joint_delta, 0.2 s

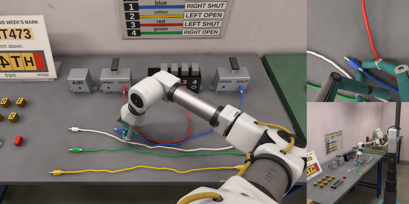R joints 38 49 -55 102 -115 67 -19, 498 -116 866, 20 34 -92, -47 -80 -39, 43, tips 0 53 154, 11 9 200, -12 10 200. Torso joints 468. Base. Camera 40 -193 1594, 62 -7 -78, -13 -99 -2

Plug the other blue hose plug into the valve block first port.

R496502500500499497500501t500500500i504496499m497494500 B500500500
